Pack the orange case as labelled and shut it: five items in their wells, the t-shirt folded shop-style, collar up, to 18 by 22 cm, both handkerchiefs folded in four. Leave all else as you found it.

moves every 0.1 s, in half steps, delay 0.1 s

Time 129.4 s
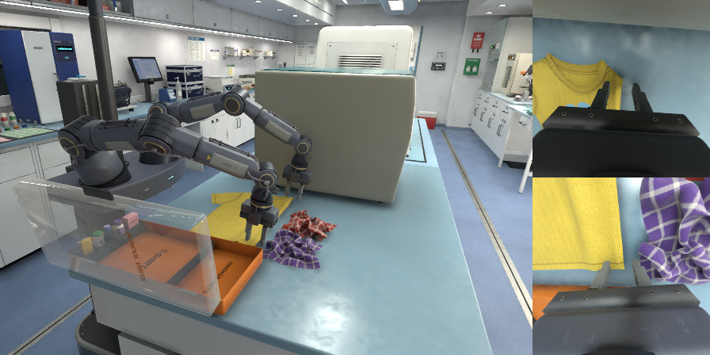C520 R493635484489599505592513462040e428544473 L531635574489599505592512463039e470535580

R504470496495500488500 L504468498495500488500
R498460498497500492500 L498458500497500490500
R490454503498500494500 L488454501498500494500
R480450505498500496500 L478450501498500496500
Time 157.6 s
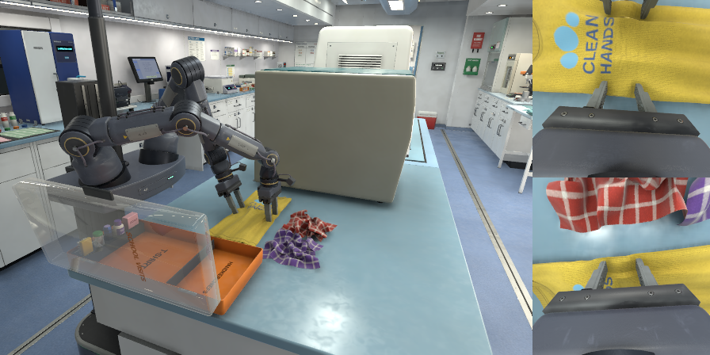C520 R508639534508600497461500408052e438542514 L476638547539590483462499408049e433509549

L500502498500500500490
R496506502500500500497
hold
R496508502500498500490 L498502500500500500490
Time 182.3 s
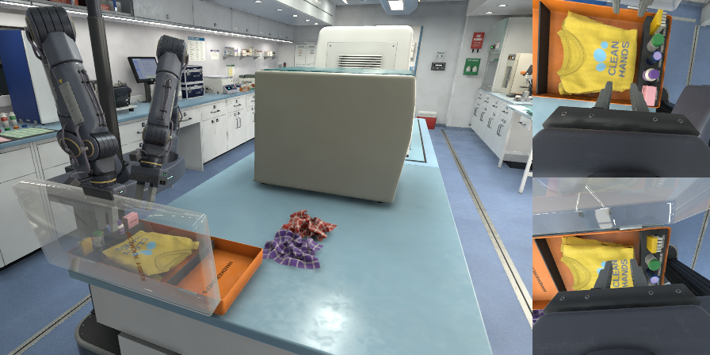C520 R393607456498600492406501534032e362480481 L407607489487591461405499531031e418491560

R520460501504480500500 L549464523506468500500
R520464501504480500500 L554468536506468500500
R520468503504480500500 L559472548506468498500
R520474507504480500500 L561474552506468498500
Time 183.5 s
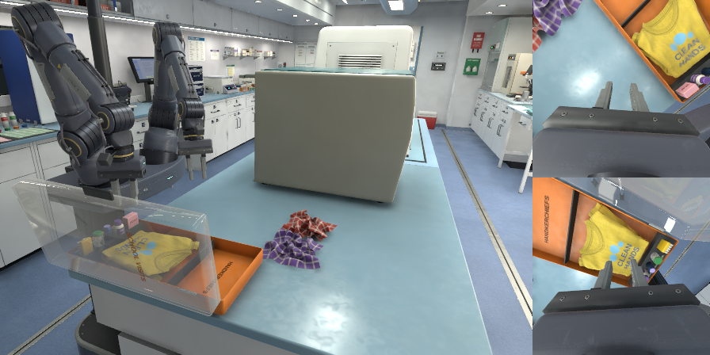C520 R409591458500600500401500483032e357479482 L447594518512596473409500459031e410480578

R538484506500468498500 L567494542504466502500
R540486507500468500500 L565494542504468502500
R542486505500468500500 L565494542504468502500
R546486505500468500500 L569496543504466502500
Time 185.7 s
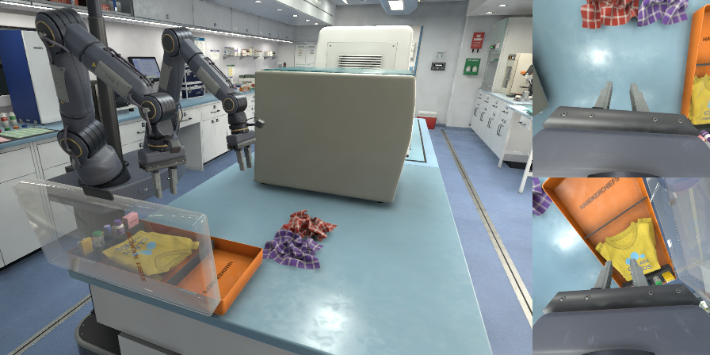C520 R433585460500600501427500432032e371482480 L484592538518598489446500416031e420485575

R496496504 B468500500
B458500500
B456500500
B464500500
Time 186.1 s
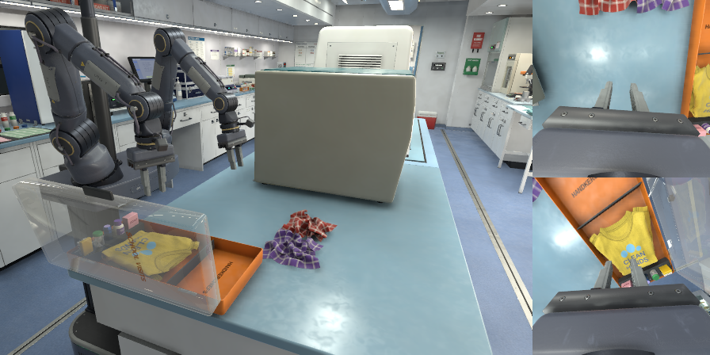C520 R417584466501600500427501432032e356482486 L467591545518598489446500416031e404484581

B478500500
hold
hold
hold
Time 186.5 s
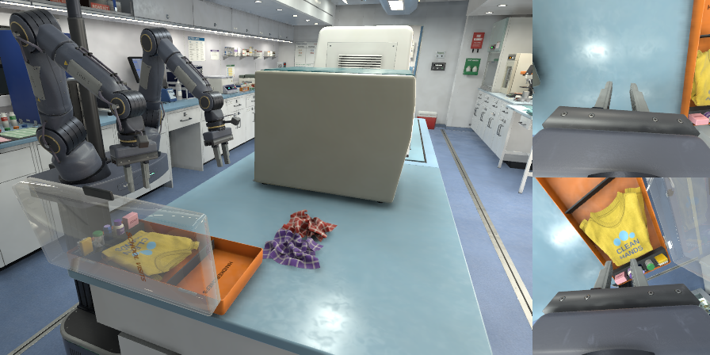C520 R413585468500600500427501432032e351482488 L463592547518598489446500416031e400485583

hold
hold
hold
hold
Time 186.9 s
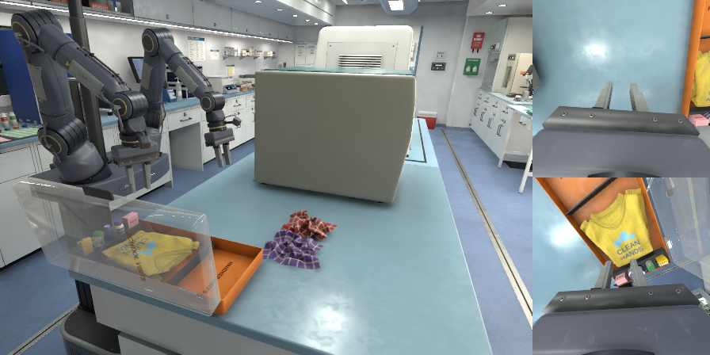C520 R413585468500600500427500432032e351482488 L463592547518598489446500416031e400485583

hold
R500498494500506500500 L496498494498508500500
R501498486500512500503 L493496484496516498503
R504500476502520500500 L490496473496524498500
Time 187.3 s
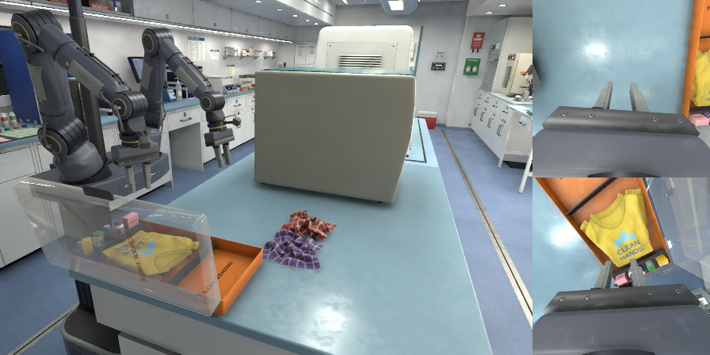C520 R413585467500600501425500434032e352482488 L463592545517598488443500418031e400484584

R506502472502524500504 L486498467496528500504
R508504472502526500500 L486500463494530500500
R508506472502526500505 L485500459494532498505
R508508472502526500500 L483500455494532498500
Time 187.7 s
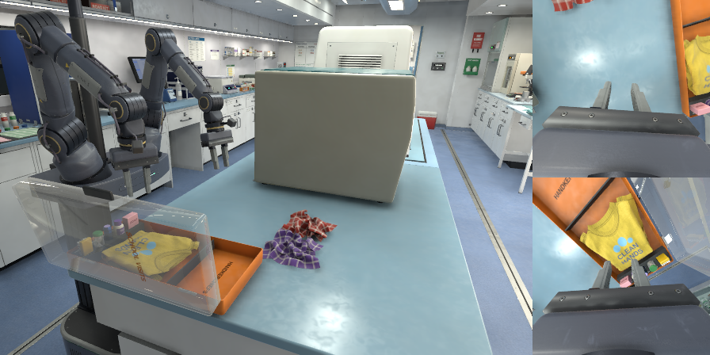C520 R415586461500600502414501449038e355484486 L460592538515597481427498432037e403485585

R506510474502526500500 L483502455494532498500
R506510476500526500500 L483502455494532498500
R507512478500526500503 L481502453494532498503
R507512480502524500500 L479502451494530500500
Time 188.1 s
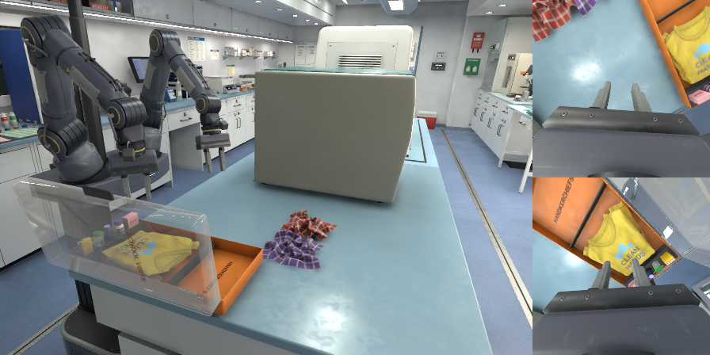C520 R417588455500600503406501467041e360486484 L457592527511596474413497452040e406487584

R507514480502526500500 L479502451494530500500
R505514482502526500500 L477504448494532500500
R507516484502526500503 L477504448494532498503
R507516486502526500500 L477504448494532498500
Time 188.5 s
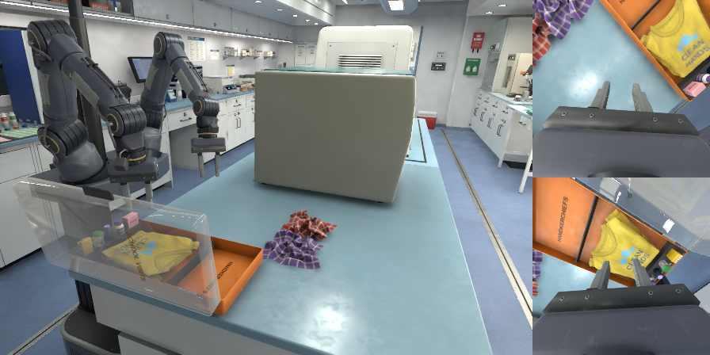C520 R418592450501600505401501486044e364489482 L452593516505595468404496474043e411490582

R507518488502526500500 L475504446492532497500
R507522488500526500500 L476510444494532500500
R507526490500524500500 L476516442494530500500e518530467
R507530490502526500500 L472528438494532498500
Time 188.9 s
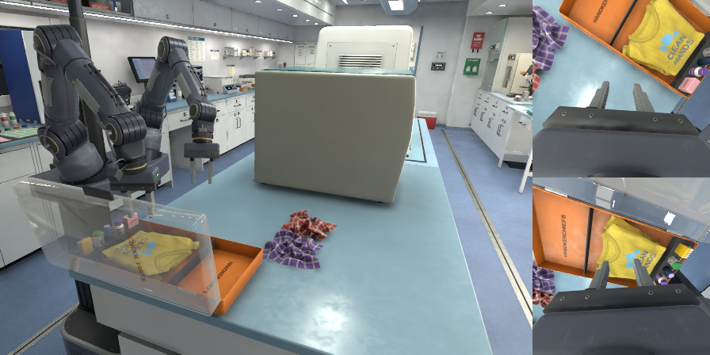C520 R420597447501600506400501505044e369492481 L447595503497593464400496498043e415495577

R507536490502526500503 L470534436494532498503
R507542492502526500500 L470542434494530498500
R506544496502524500504 L470546432492530497504
R504540496500522500500 L474542440494526500500
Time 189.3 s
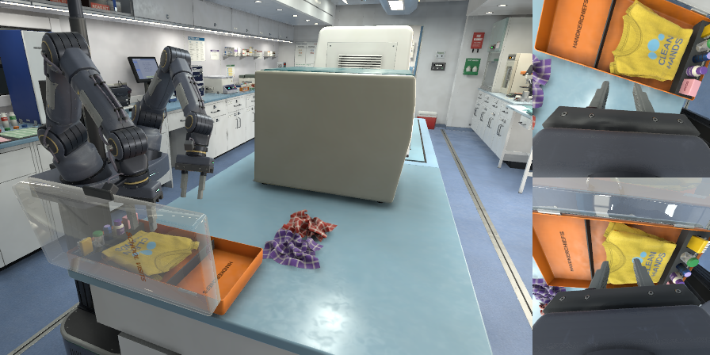C520 R422605445502600508403500525045e374497478 L441604488490592462402498521047e419506567

R504534498500518500500 L477536450494522500500
R504524500502514500500 L480528463496518500500
R502516500500510500500 L486518475498512498500
R500508502 L493508488498506498500
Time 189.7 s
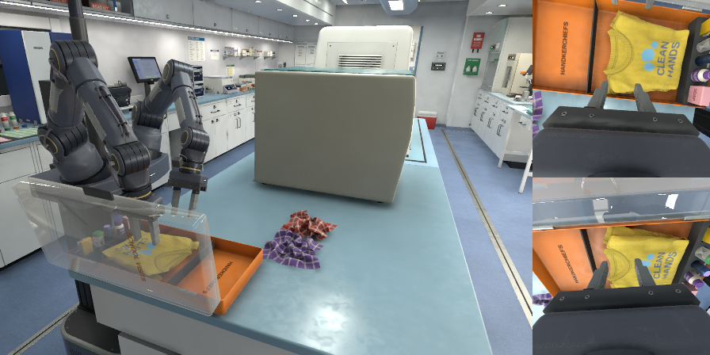C520 R423613444503600508407500537048e378500477 L436612477484591462407500537047e421515561

hold
L500498504
hold
R498500502 L498502502
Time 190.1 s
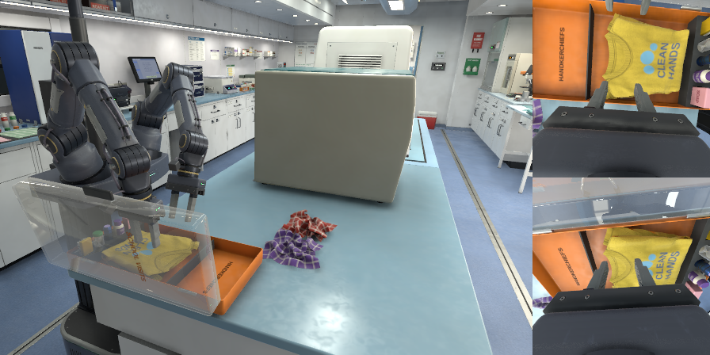C520 R423613444503600508407500538048e378500477 L436612477484591461407500538047e421515560

R498514502 L498514502
R498532504 L498530504
R498548504 L498550506
R498560506 L498562506498500502500
